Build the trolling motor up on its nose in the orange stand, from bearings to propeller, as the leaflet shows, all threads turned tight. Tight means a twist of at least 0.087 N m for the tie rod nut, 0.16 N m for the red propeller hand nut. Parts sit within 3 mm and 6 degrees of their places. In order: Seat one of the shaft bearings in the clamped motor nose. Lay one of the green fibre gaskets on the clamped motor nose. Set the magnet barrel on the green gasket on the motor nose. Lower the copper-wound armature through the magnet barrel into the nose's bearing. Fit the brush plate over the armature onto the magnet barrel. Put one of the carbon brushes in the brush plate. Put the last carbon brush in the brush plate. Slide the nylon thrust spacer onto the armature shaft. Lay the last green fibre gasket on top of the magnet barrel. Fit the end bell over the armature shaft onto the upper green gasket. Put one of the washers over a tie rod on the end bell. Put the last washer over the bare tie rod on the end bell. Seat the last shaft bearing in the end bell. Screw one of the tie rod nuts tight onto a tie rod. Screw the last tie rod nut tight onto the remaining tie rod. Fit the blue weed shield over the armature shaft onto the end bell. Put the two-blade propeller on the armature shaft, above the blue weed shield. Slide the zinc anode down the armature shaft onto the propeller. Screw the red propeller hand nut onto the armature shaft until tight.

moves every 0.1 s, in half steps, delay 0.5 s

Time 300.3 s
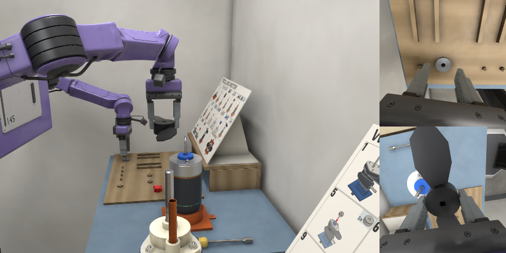C515 R483554470500600500401500485059e441498397 L429618592500600500496500400048e350534590

R549506507499502502500
R563506510
R569508509500502500500e507532552
R564508509
R545514505
R526520503
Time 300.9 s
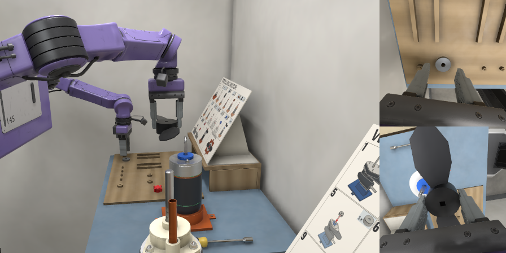C515 R485554470500600500401500486059e441498398 L429617592500600500496500400048e350534590

R511526501
R503530499
R500528500
R500524500
R500520500
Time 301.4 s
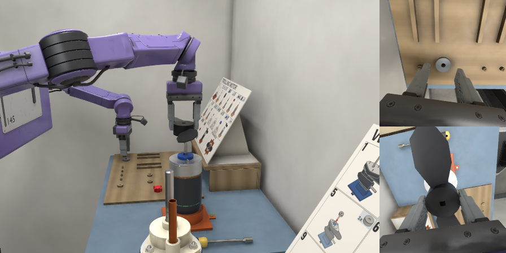C515 R496556472499600500401499486059e442503408 L429618592500600500496500400048e350534590

R498518499
R498512499
hold
hold
R500500500
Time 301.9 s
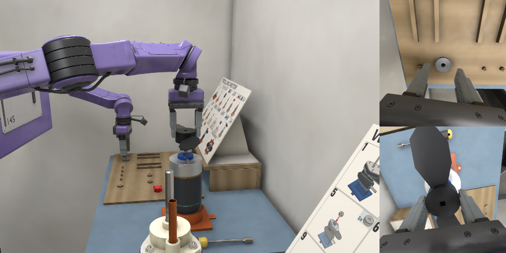C515 R497562472500600500401500486059e443506408 L429618592500600500496500400048e350534590

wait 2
R500508500
R500518500
R498526499
R500528500
R498526499
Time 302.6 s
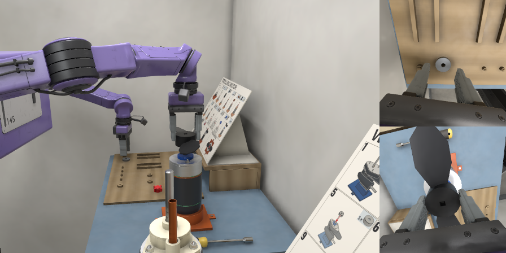C515 R497564472500600500401500486059e443507408 L429618592500600500496500400048e350534590

R500520500
R498514499
hold
hold
hold
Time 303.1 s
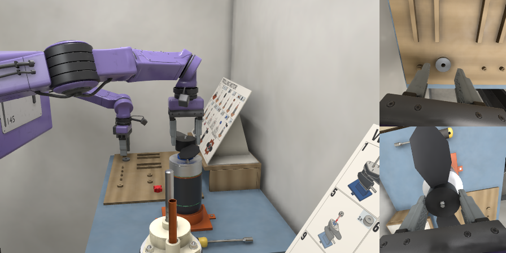C515 R497568472500600500401500486059e443509408 L429618592500600500496500400048e350534590

hold
R500502500500500500513 L501508498500498500500
Re503510499 L503516499
L503528499
R501498498 L503536499
R501482498 L503536499
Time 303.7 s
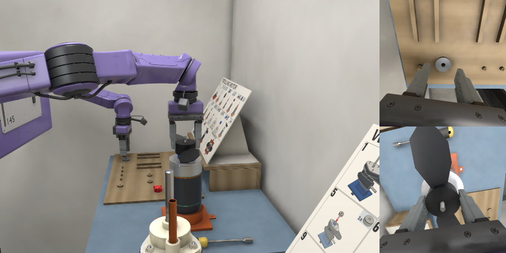C515 R497570472500600500401500486059e443509408 L429618592500600500496500400048e350534590

R501464498 L501532498500500500492
R500440496497494501500 L501520498
R498430492494488499500 L501510498500500500492
R496444482488476498500 L500504500500500500492
R494466474482466495500 L500500500500500500492
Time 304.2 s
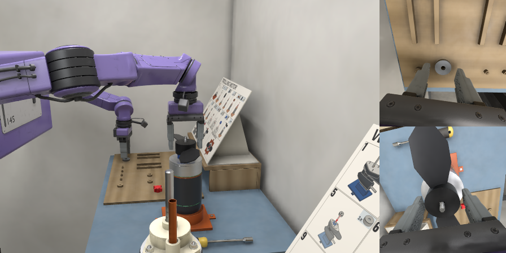C515 R497570472500600500401500486072e444510407 L430622592500600500497500400048e353535590

R494488469480458495500
R496498466478454494500e500496484
R496502466477454492500e502498480 L500500500500500500492
R496502466478452490500e501498473
R496502466479452488500e502496469
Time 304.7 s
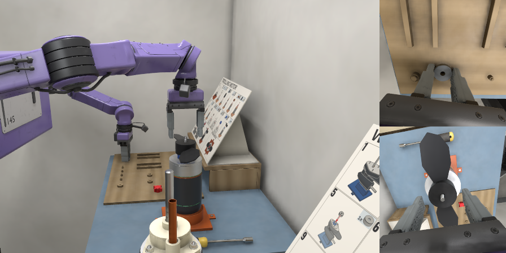C515 R497560470501600496402500479072e442504408 L430625591500600500497500400033e354535591

R498500467480452486500e500494463
R498498467481452485500e500494459
R499500469481452485500
R499500469482454483500
R499500469483454481492
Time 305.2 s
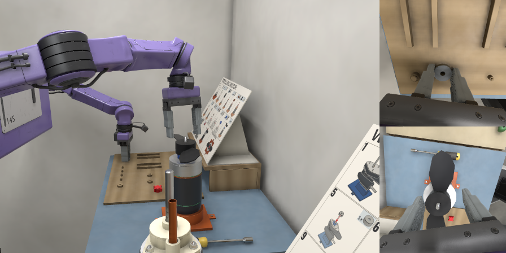C515 R496559465508598485412500453072e442504405 L430625591500600500497500400033e354535591

R499500469486454480500
R501498470486452480492e495508440
R500498472488452480500e495512440
R500500475488452480492e492516436
R500500475489454478500e490518432
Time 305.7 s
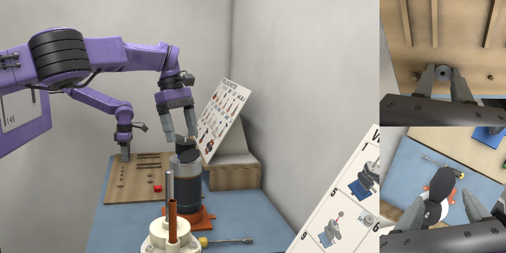C515 R496559458524594477432500427072e442503397 L430625591500600500497500400033e354535591

R498500476492454477492e488524431
R498498476495454476500
R498498476495452476492
R497498477497452477500
R498498478498452476492
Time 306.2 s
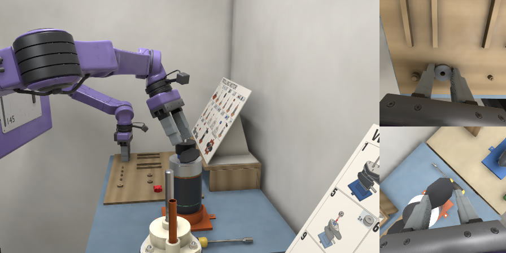C515 R496559453544588480458500409048e441504386 L430625591499600500497500400033e354535591

R497498480500452475500e464536418
R496498479502452476492e458540416
R496498479504452477500e451542415
R495498481504452477496e446540417
R495502484507452476500
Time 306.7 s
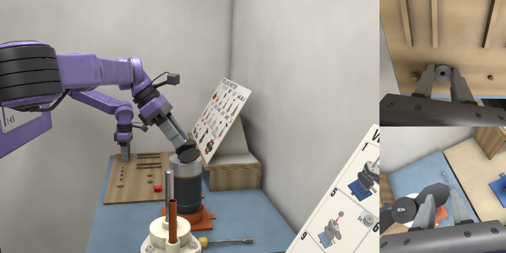C515 R495559448561579493489500401032e438508372 L430625591500600500497500400033e354535591

R494506490507452476500
R496512495508452477500
R496518503510454478500
R496522507514454480500
R497526510514456480500
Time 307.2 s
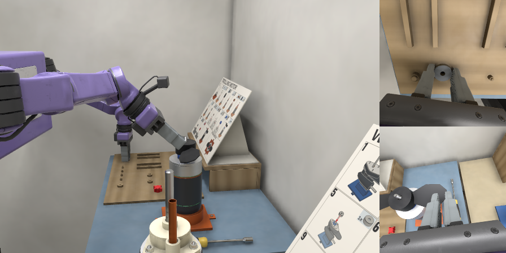C515 R495559444572567518525500403012e428517353 L430625591500600500497500400033e354535591

R500528509512464484500
R502532508509474489500
R505540507506484494500
R507542508e503530504
R508538509
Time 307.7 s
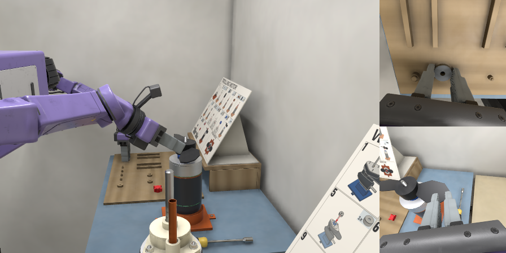C515 R494561443572555542551500414012e420522344 L430625591500600500497500400033e354535591

R510528510
hold
hold
R502502501
hold
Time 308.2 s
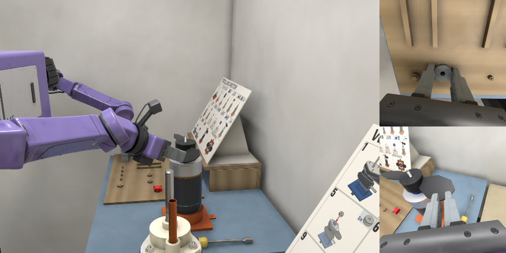C515 R495568445567547558566500424012e417528342 L430625591500600500497500400033e354535591

hold
L503486495
L508470486
L521452459
L535440430
L548430407
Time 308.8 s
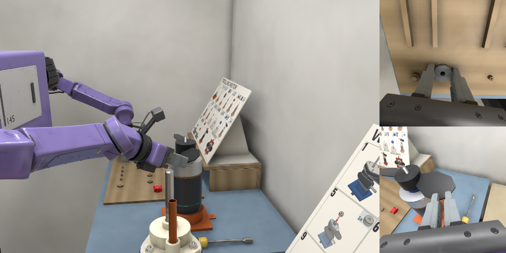C515 R496571446567547558566500425012e418529343 L430625591500600500497500400033e354535591

L556426396
L559424391
L558424388
R500500500 L558424388
L559424387
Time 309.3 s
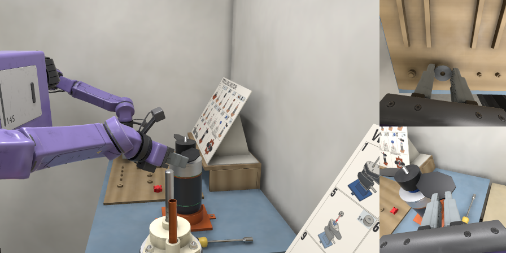C515 R496571446567547558566500425012e418529343 L433618585500600500497500400033e356533592

L559424387
L559424387
L557424387
L558424388
L558424388
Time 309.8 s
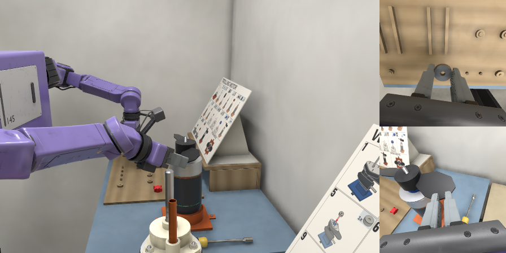C515 R496571446567547558566500425012e418529343 L443605566500600500497500400033e367531594

L559424387
L559422387
L559422387
L559422387e603446436
L559424387e599452427
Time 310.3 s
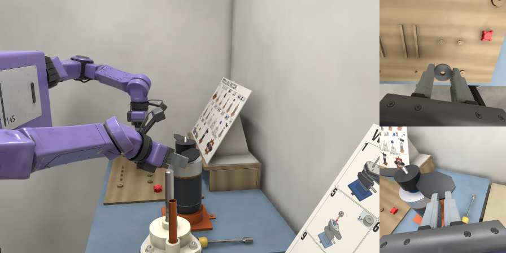C515 R496571446567547558566500425012e418529343 L456589542499600501497501400033e394520593

L559424387e593456421
L559424387
L559424387
L559426387
L561432383
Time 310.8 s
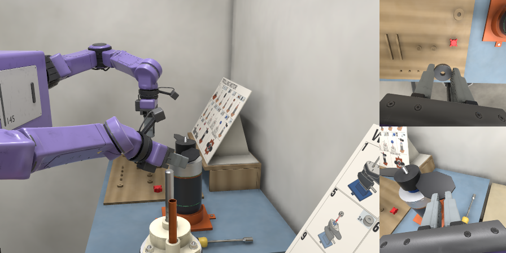C515 R496571446567547558566500425012e418529343 L466575522499600501497501400033e412510585

L564444382
L565474381
L562502386
L551520405
L537522431
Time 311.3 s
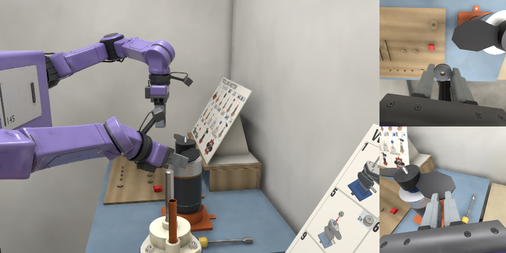C515 R496571446567547558566500425012e418529343 L479559498499600501497501400033e432499564

L523516460
L513510482
L506504494
hold
hold
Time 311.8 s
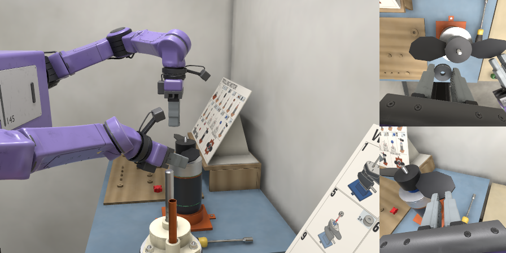C515 R496571446567547558566500424012e418529343 L490556476499600501497501400033e442499543

L510504499
L517506498499502502500
L526512499
L526514499
L522518498
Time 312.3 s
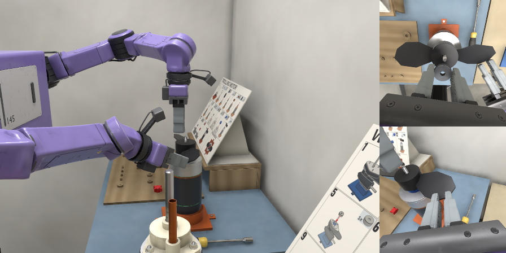C515 R496571446567547558566500425012e418529343 L493557472499600500497500400033e443499540

L512520500
L504524500
L500526500
L500526500
L500522500
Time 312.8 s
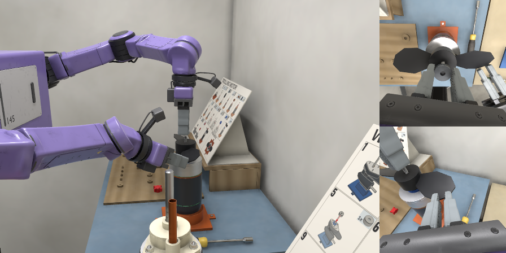C515 R496571446567547558566500425012e418529343 L496559472498600500496500400033e444501538

L500514500
hold
hold
L500502500502500501510
hold
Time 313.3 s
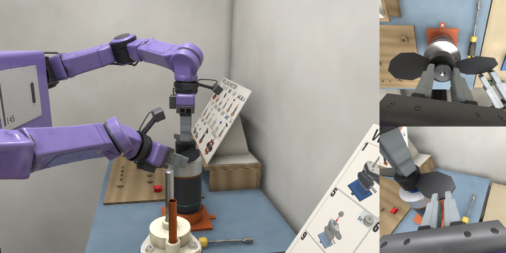C515 R496571446567547558566500425012e418529343 L497564472499600500496500400033e445503537

L500502500
hold
L497496501
L500484500
L498468503500498500500
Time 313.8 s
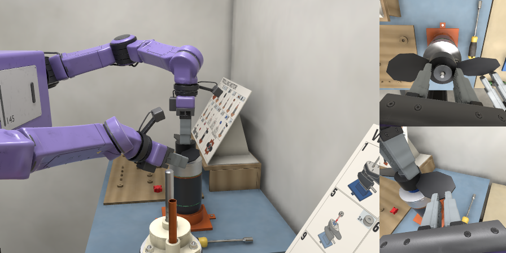C515 R496571446567547558566500425012e418529343 L497565472498600500496500400043e446504537

L489456519500488500500
L476450539500476500500
L465454558498464499500
L459460573498456499500
L455472580500452500500
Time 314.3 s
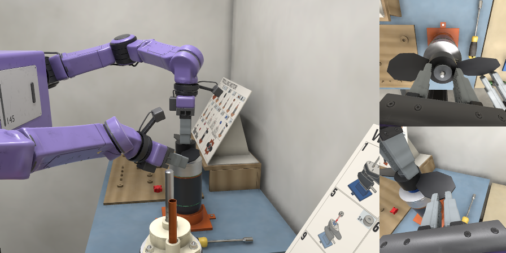C515 R496571446567547558566500425012e418529343 L497564472498600500497500400043e445503537

L454484582502450501505
L452500581502450501500
L452514581502448501500
L451526583500448500500
L451530583499448502500
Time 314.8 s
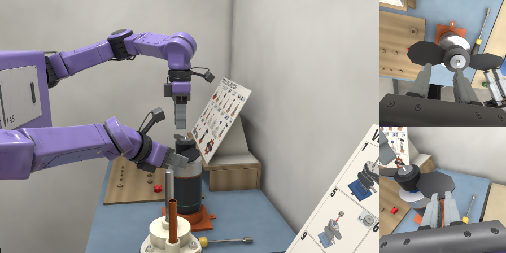C515 R496571446567547558566500425012e418529343 L491555482499600499519499402043e440499549

L452534581499450502500
L455538576502450501500
L463550562502450501500
L472564546502450501500
L482580529502450501500
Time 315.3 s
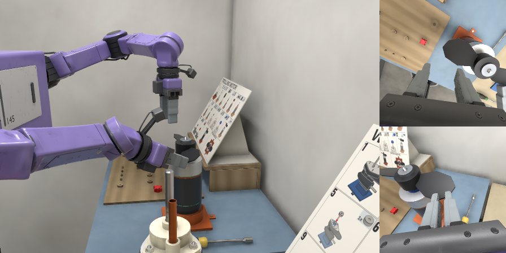C515 R496571446567547558566500425012e418529343 L483557496500600499548500412048e433500562

L489592519502450501500
L493596512502450501500
L494598510500450500500e503550506
L492598509500450500500
L492598509500450500500
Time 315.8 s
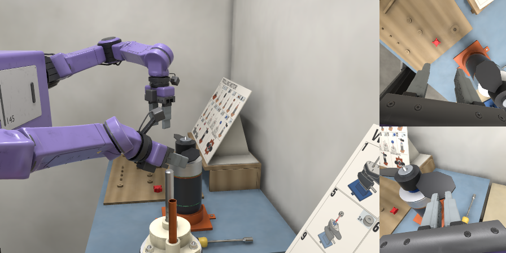C515 R496571446567547558566500425012e418529343 L475566509500600499575500433048e424505575

L492598509500450500500
L492598509500450500500
L494598510501450498500
L494598510501450498500
L495596509501450498500
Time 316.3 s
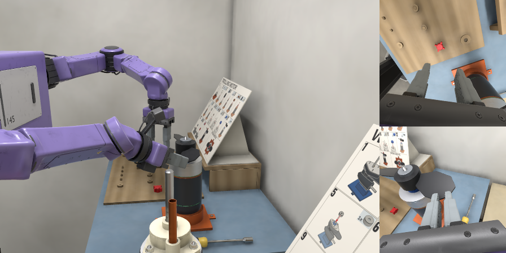C515 R496571446567547558566500425012e418529343 L474585512499600500593501462048e424514577

L493590508500454500500
L494572506500462500500
L495552504498474499500
L498532503498484499500
hold
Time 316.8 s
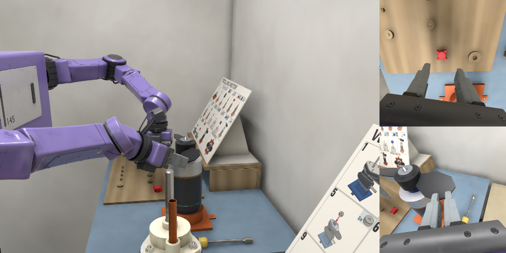C515 R496571446567547558566500425012e418529343 L473604514499600500600501496048e425522577

L499508502500496500500
L500502500
hold
hold
hold
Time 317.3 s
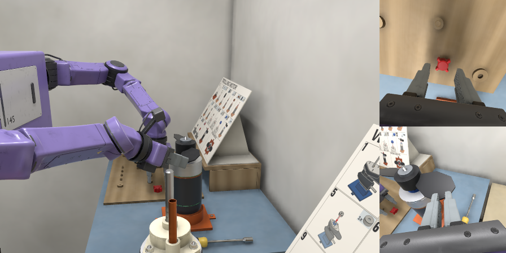C515 R496571446567547558566500425012e418529343 L472616515499600500599501517048e426528576

hold
L500514500
L499528502501500498500
L499542502
L499544502
L500534500
hold
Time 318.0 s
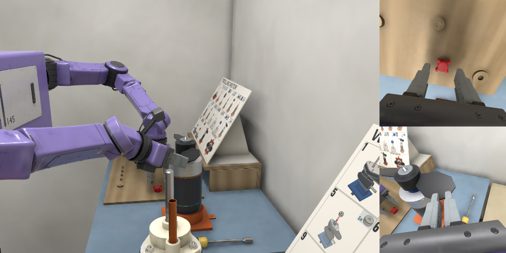C515 R496571446567547558566500425012e418529343 L472617515499600500598501518048e426529576

hold
L500502500500502500492
hold
L499500502500502500492
L500500500500500500492
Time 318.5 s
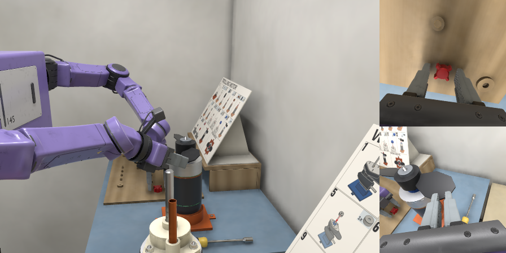C515 R496571446567547558566500425012e418529343 L472624515500600500598500518048e427532575

L500498500500500500492
L500498500500500500492
hold
hold
L500500500500500500492
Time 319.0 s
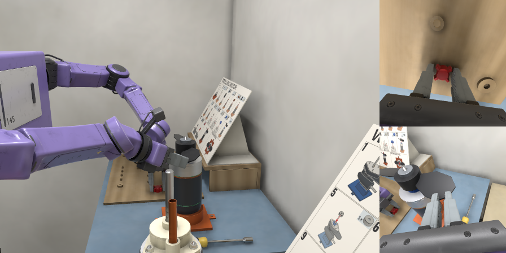C515 R496571446567547558566500425012e418529343 L472624515500600500598500517032e427532575

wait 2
L500484500
L501464498500498500500
L503428495500494500500
L503398490500492500500
L507374488500490500500
L508362486500490500500
L509356484500488500500
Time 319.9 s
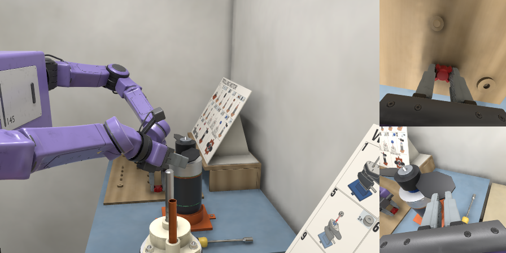C515 R496571446567547558566500425012e418529343 L472624515500600500598500517030e427532575

L509354484500488500500
L507354483501488503500
L510354483501488503500e501450494
L515358474501488503500e513452482
L523364460499486502500
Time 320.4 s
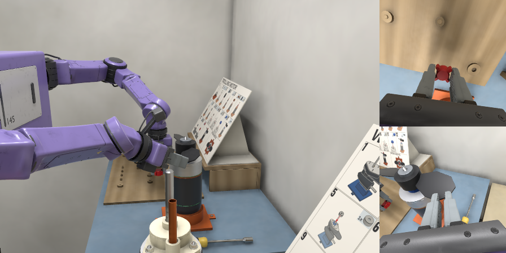C515 R496571446567547558566500425012e418529343 L474602513501600500597499523030e425522578

L535382437500486500500
L547400416500486500500
L557416399500488500500
L562426390500488500500
L565444385500488500500
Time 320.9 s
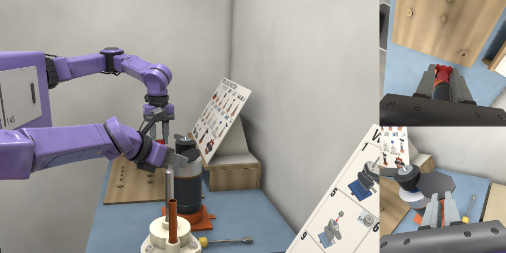C515 R496571446567547558566500425012e418530343 L475577510500600500595500530030e424514577

L567462382500488500500
L568490380498488499500
L567514386499488497500
L555526407499490497500
L540524433499492497500
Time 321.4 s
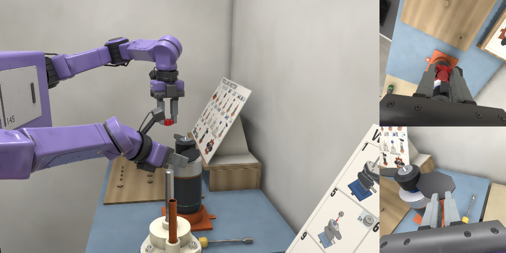C515 R496571446567547558566500425012e418529343 L485556493499600500592501539030e437503558

L524516461
L512510479
hold
hold
hold
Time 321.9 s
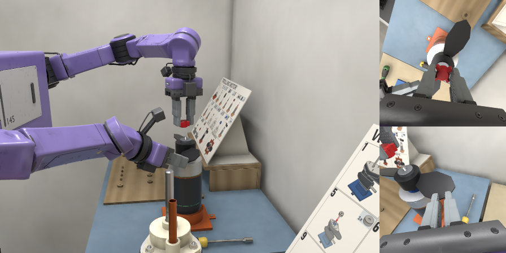C515 R496571446567547558566500424012e418529343 L498555471499600501588501547030e446504535

hold
hold
L496502511
L491506520
L487512527
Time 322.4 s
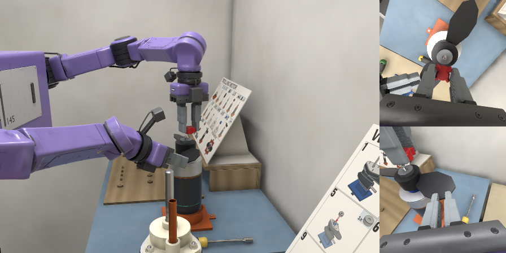C515 R496571446567547558566500425012e418529343 L500556467500600500588500548030e447505532

L484516528
L488520521
L491520511
L498516503
hold
L500504500
